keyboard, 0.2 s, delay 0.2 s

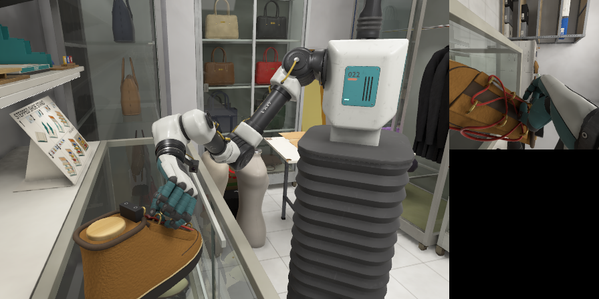R -122 314 497, -44 67 -60, 77 -5 -63, 0, tips 18 36 106, 19 59 109, 6 44 75, -10 40 66, -21 39 59. Base. Camera 446, 0 31 95, 100 0 0

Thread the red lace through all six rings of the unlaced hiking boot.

> thumb 0 1 0
